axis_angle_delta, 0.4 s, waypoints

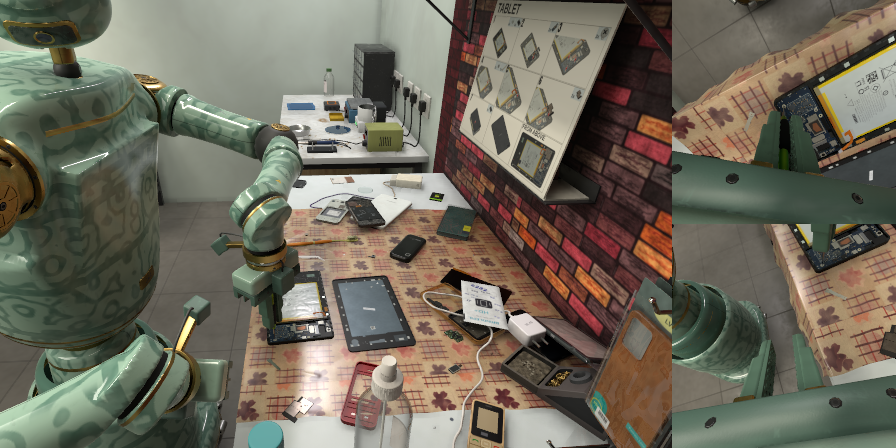R 357 -242 62, -1 68 -73, 100 1 -1, 20. L 430 -106 56, 2 1 -100, 53 85 2, 10. Base. Camera 561 -659 553, -3 87 -48, 100 5 1

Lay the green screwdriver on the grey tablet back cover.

right position: 0.1 0.0 0.0; rotation: 0.04 1.00 -0.02 0.1
left position: 0.0 0.1 -0.8; rotation: 0.01 0.02 -1.00 52.1; gripper: 0.0
base: 0.0 0.0 0.0
